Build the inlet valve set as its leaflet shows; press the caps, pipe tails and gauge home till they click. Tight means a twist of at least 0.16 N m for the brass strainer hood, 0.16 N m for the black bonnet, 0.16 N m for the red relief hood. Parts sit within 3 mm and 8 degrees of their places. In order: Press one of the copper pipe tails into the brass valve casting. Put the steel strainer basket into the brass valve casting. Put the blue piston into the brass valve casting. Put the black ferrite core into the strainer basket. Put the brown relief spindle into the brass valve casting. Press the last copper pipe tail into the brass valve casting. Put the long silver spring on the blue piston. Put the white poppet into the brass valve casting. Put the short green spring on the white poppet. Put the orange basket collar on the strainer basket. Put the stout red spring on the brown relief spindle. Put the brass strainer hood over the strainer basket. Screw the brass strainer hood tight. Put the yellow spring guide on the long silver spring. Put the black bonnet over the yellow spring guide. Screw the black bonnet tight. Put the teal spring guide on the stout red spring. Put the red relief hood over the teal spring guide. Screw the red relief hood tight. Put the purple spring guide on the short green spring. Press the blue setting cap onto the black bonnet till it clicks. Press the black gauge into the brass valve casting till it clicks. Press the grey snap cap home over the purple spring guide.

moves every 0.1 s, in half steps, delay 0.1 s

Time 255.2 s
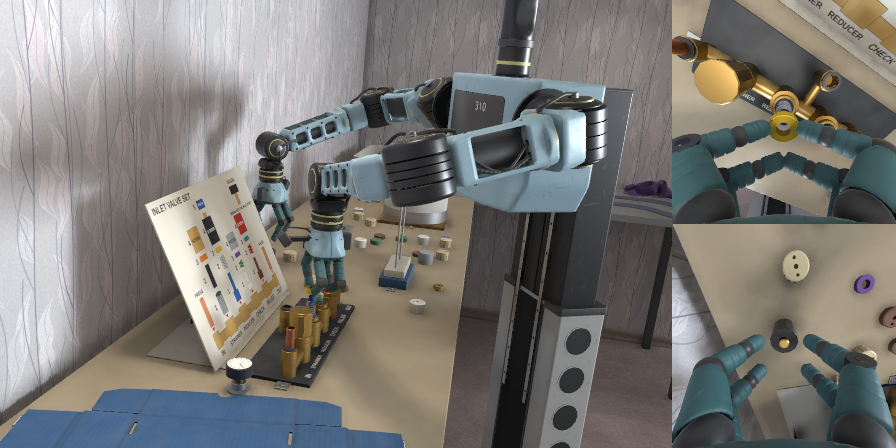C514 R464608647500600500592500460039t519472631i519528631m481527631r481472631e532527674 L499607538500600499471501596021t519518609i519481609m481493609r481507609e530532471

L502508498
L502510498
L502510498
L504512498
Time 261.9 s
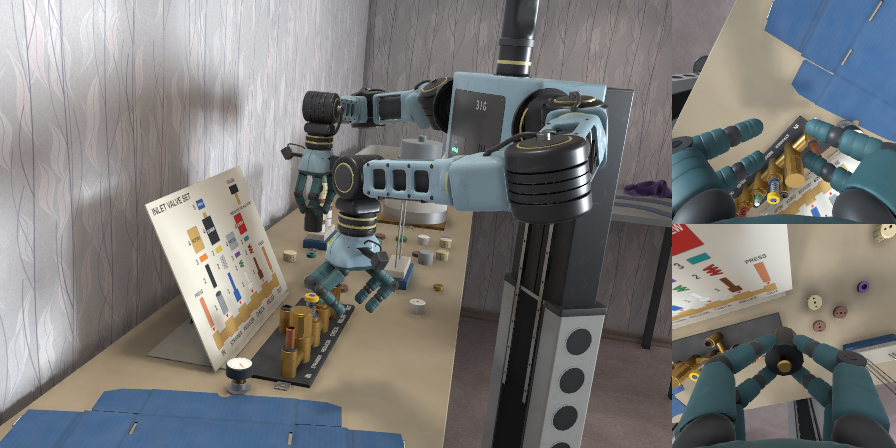C514 R495579593500600500534500594016t520485629i519517630m481515629r481485629e518533663 L511595491500600500409500458036t519526611i519474611m481474610r481526610e563526436

R525512368498396500500
R519512366498396500500
R513514366498396500500
R505516364498394500500
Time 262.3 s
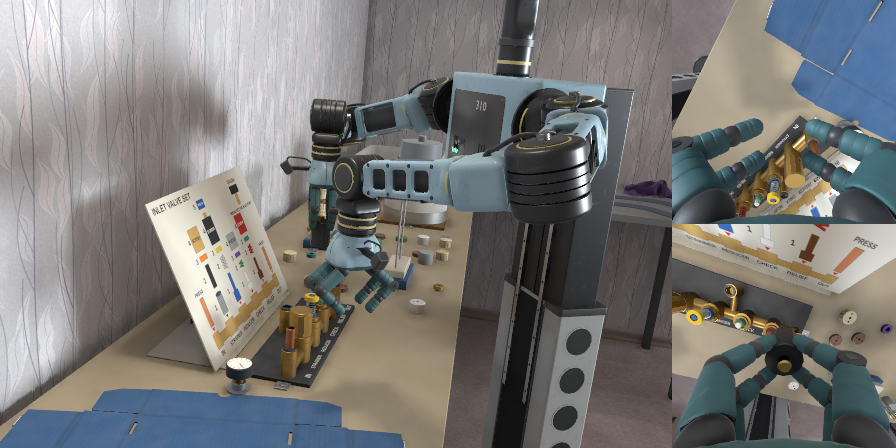C514 R498581573500600500478500597015t520485629i519517630m481515629r481485629e505541644 L511595491500600500409500458036t519526611i519474611m481474610r481526610e563526436

R499518362498394500500
R495520364498398500500
R489522368498402500500
R487524390498418502500
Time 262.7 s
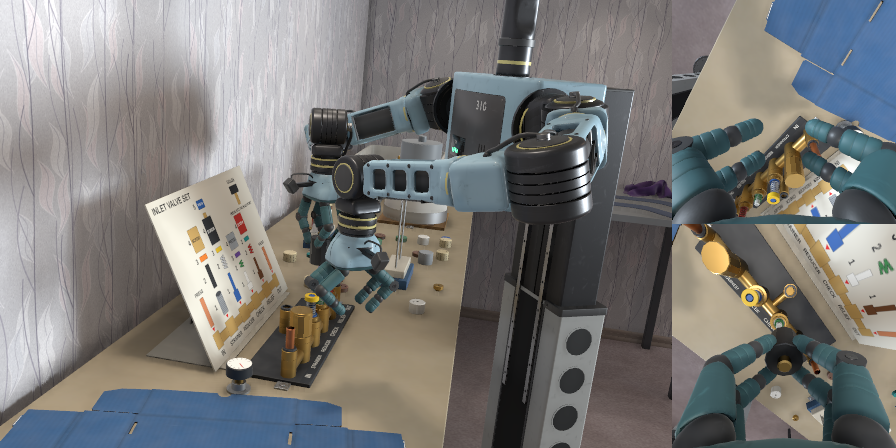C514 R497584551501600501429500570015t520485629i519517630m481515629r481485629e498542623 L511595491500600500409500458036t519526611i519474611m481474610r481526610e563526436

R488524414498436502500
R492524448498460502500
R494522472498478500500 L502498504
hold
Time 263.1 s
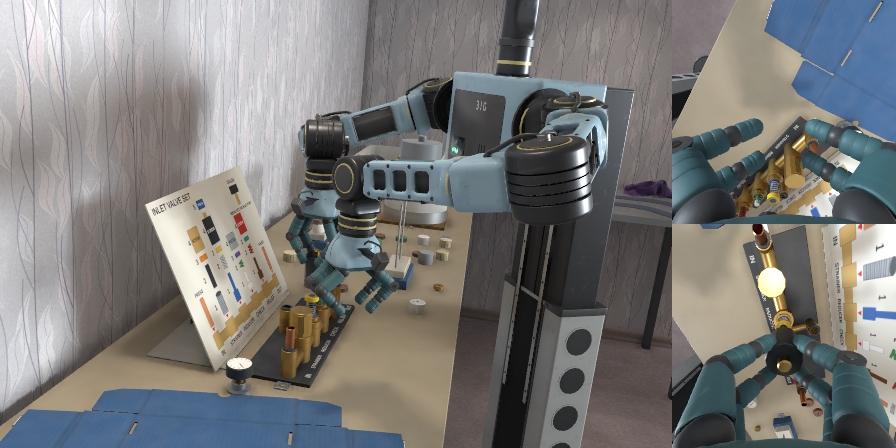C514 R496588537500600501409500542015t520485629i519517630m481515629r481485629e497542613 L511595491500600500409500458036t519526611i519474611m481474610r481526610e563526436

R498508498
hold
Rt498524488i501459471m501462474r501538474
R502500502i501459471m501462474r501538474
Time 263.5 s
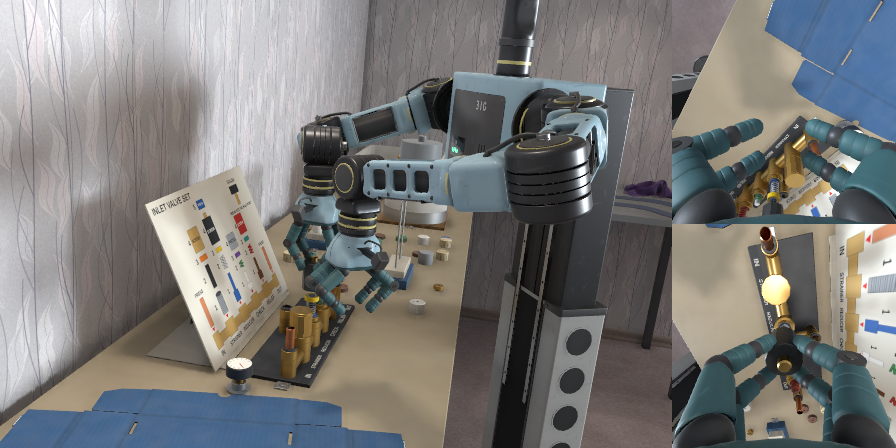C514 R495590536501600500408500540016t519485629i519517630m481515629r481485629e497542612 L511595491500600500409500458036t519526611i519474611m481474610r481526610e563526436

Ri501459471m501462473r501538474
Ri501460472m501462474r501538475
Rt499524488i501460472m501463474r501537475
Ri501460472m501463474r501537475
Ri501460472m501463474r501537475
Rt498523488i501460472m501463475r501537475
Ri501460472m501463475r501537475
Ri501460472m501463475r501537475
Ri501460472m501463474r501537475
Rt499524488i501460472m501463474r501538475
Ri501460472m501462474r501538475
R502500504i501460472m501462474r501538475
R502500506i501460472m501463474r501538475
Ri501460472m501463474r501537475
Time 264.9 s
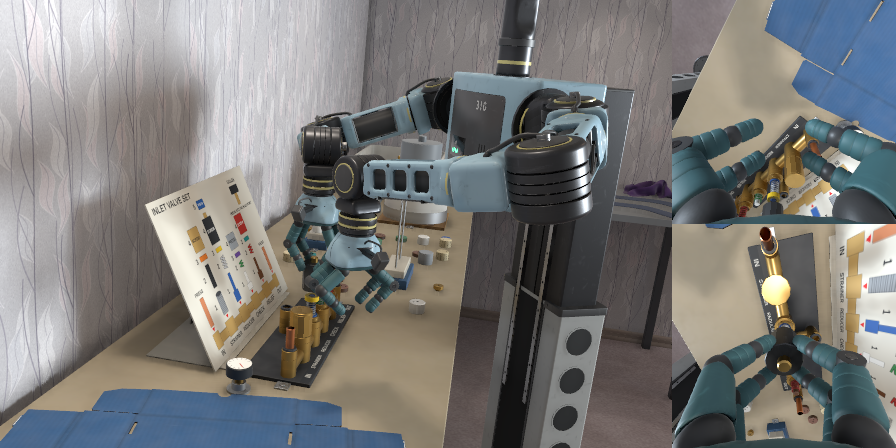C514 R495590537501600500408500540016t519485629i519517630m481515629r481485629e497542613 L511595491500600500409500458036t519526611i519474611m481474610r481526610e563526436

Ri501460472m502463475r502537475
Rt498523488i501460472m502463475r502537475
Ri501460472m502463475r502537475
Ri502460472m502463475r502537475
Ri502460472m502463474r502537475
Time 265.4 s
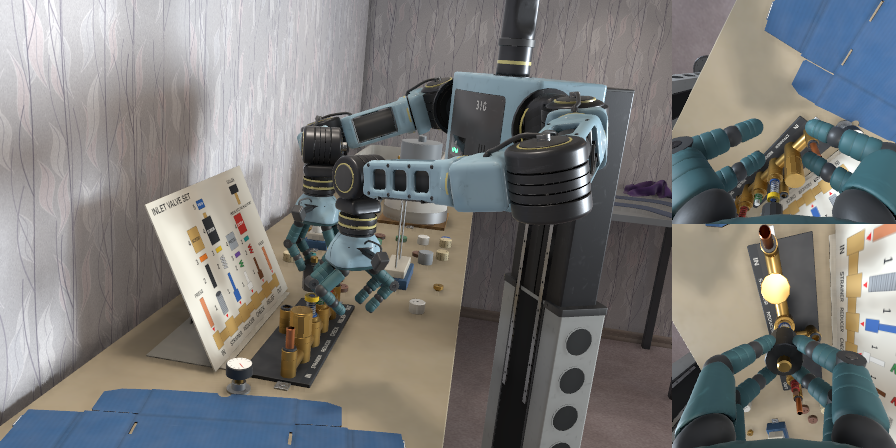C514 R495590537501600500408500540016t519485629i519517630m481515629r481485629e497542613 L511595491500600500409500458036t519526611i519474611m481474610r481526610e563526436

R500500502t499524488i502460471m502463474r502538474
R500504502500500502500i502460471m502462474r502538474
R500506504i502460471m502462474r502538474
R502508504i502460471m502463474r502538474
R502508504500500502500i502460471m502463474r502537474
R502510504i502460472m502463474r502537475
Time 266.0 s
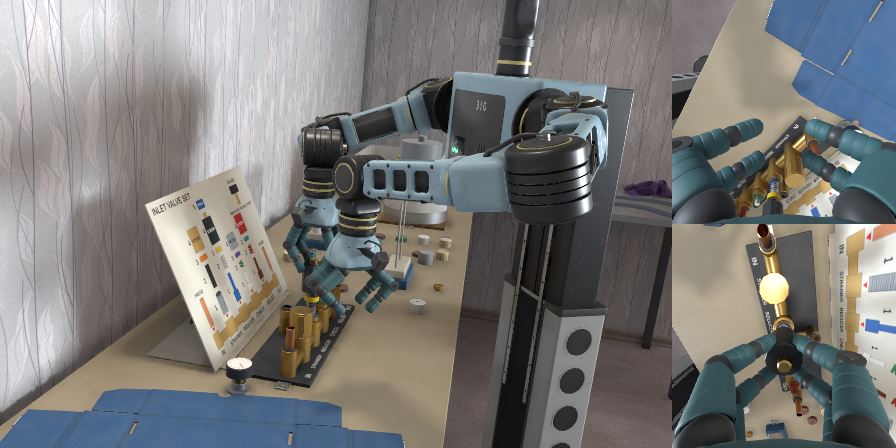C514 R495591537500600500408500540016t519485629i519516629m481515629r481485629e497543613 L511595491500600500409500458036t519526611i519474611m481474610r481526610e563526436

R502510504500500502500i502460472m502463474r502537475
R502512504t498523488i502460472m502463475r502537475
R502514502i502460472m502463475r502537475
R502514502i502460472m502463475r502537475
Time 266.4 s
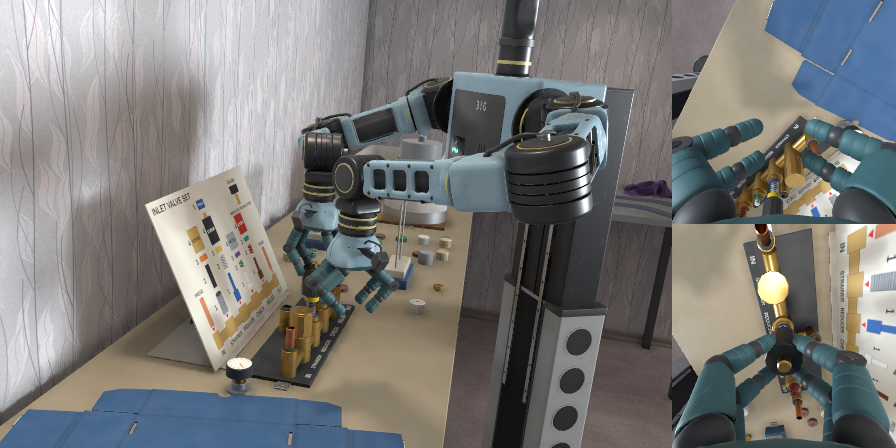C514 R495593537499600501408499540016t519484629i519516629m481515629r481485629e498543614 L511595491500600500409500458036t519526611i519474611m481474610r481526610e563526436

R502514502i502460471m502463474r502538474
R502514502t499524488i502460471m502462474r502538474
R502514502i502460471m502462474r502538474
R502514502i502460471m502462474r502538474
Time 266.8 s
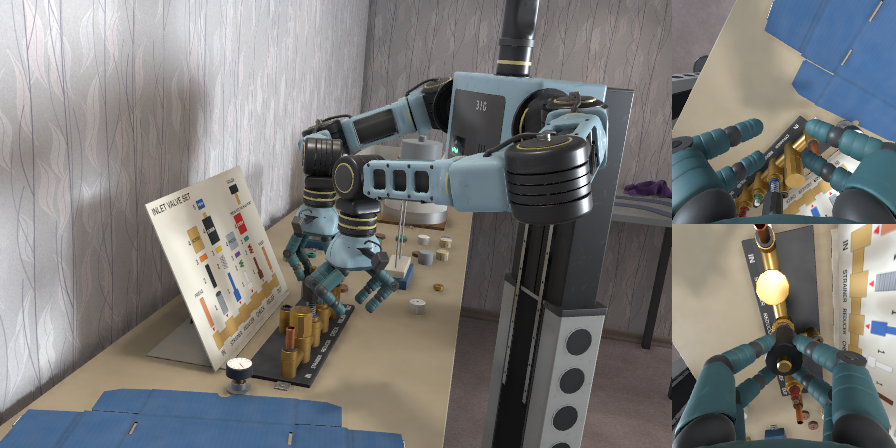C514 R495596537499600500408499540016t519485629i519516629m481515629r481485629e498544614 L511595491500600500409500458036t519526611i519474611m481474610r481526610e563526436

R502514502i502460471m502463474r502538474
R502514502i502460471m502463474r502537474
R502514502i502460472m502463475r502537475
R502516502i502460472m502463475r502537475
